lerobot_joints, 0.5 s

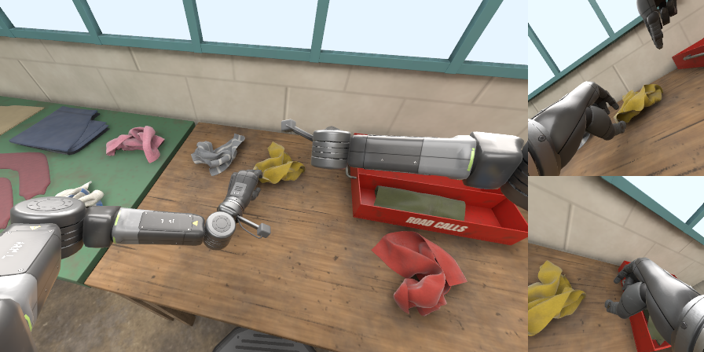R joints 92 31 -102 104 -147 84 -64, 574 -125 946, 33 5 -94, 83 -49 26, 24, tips 15 20 124, 15 74 125, 6 43 74, -10 40 66, -22 39 59. L joints 61 37 -101 107 -36 -63 113, 525 54 855, 67 -25 -70, -70 11 -71, 15, tips 15 -25 124, 15 -68 126, 6 -43 74, -10 -40 66, -21 -39 59. Torso joints 291. Base. Head 4 46. Camera 93 6 1379, 66 5 -75, 7 -100 0
{"right_j1.pos": 92.2, "right_j2.pos": 31.1, "right_j3.pos": -102.3, "right_j4.pos": 104.4, "right_j5.pos": -147.1, "right_j6.pos": 84.4, "right_j7.pos": -64.4, "right_grip.pos": 25, "right_thumb_x.pos": 15.3, "right_thumb_y.pos": 19.6, "right_thumb_z.pos": 124.0, "right_index_x.pos": 15.4, "right_index_y.pos": 73.7, "right_index_z.pos": 125.0, "right_middle_x.pos": 6.1, "right_middle_y.pos": 43.4, "right_middle_z.pos": 74.4, "right_ring_x.pos": -9.7, "right_ring_y.pos": 40.0, "right_ring_z.pos": 66.2, "right_little_x.pos": -21.5, "right_little_y.pos": 39.2, "right_little_z.pos": 59.1, "left_j1.pos": 61.3, "left_j2.pos": 36.7, "left_j3.pos": -101.2, "left_j4.pos": 107.4, "left_j5.pos": -35.7, "left_j6.pos": -62.6, "left_j7.pos": 113.1, "left_grip.pos": 16, "left_thumb_x.pos": 15.3, "left_thumb_y.pos": -25.5, "left_thumb_z.pos": 124.2, "left_index_x.pos": 15.3, "left_index_y.pos": -68.1, "left_index_z.pos": 125.6, "left_middle_x.pos": 6.2, "left_middle_y.pos": -43.5, "left_middle_z.pos": 74.5, "left_ring_x.pos": -9.8, "left_ring_y.pos": -40.0, "left_ring_z.pos": 65.9, "left_little_x.pos": -21.4, "left_little_y.pos": -39.2, "left_little_z.pos": 59.4, "t1.pos": 290.9, "forward.pos": 0.0, "left.pos": 0.0, "turn_left.pos": 0.0, "pan.pos": 4.0, "tilt.pos": 46.0}

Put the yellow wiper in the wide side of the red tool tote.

{"right_j1.pos": 92.1, "right_j2.pos": 31.1, "right_j3.pos": -102.3, "right_j4.pos": 104.4, "right_j5.pos": -147.1, "right_j6.pos": 84.3, "right_j7.pos": -64.5, "right_grip.pos": 25, "right_thumb_x.pos": 15.4, "right_thumb_y.pos": 19.3, "right_thumb_z.pos": 124.0, "right_index_x.pos": 15.3, "right_index_y.pos": 73.9, "right_index_z.pos": 125.0, "right_middle_x.pos": 6.8, "right_middle_y.pos": 43.6, "right_middle_z.pos": 74.1, "right_ring_x.pos": -9.8, "right_ring_y.pos": 40.0, "right_ring_z.pos": 65.5, "right_little_x.pos": -21.3, "right_little_y.pos": 39.2, "right_little_z.pos": 59.0, "left_j1.pos": 61.1, "left_j2.pos": 35.6, "left_j3.pos": -100.5, "left_j4.pos": 104.1, "left_j5.pos": -35.8, "left_j6.pos": -60.4, "left_j7.pos": 113.9, "left_grip.pos": 16, "left_thumb_x.pos": 15.2, "left_thumb_y.pos": -24.8, "left_thumb_z.pos": 124.2, "left_index_x.pos": 14.9, "left_index_y.pos": -68.1, "left_index_z.pos": 125.8, "left_middle_x.pos": 6.3, "left_middle_y.pos": -43.5, "left_middle_z.pos": 74.7, "left_ring_x.pos": -9.8, "left_ring_y.pos": -40.1, "left_ring_z.pos": 65.8, "left_little_x.pos": -21.2, "left_little_y.pos": -39.2, "left_little_z.pos": 59.5, "t1.pos": 290.9, "forward.pos": 0.0, "left.pos": -0.1, "turn_left.pos": 0.0, "pan.pos": 4.1, "tilt.pos": 46.1}
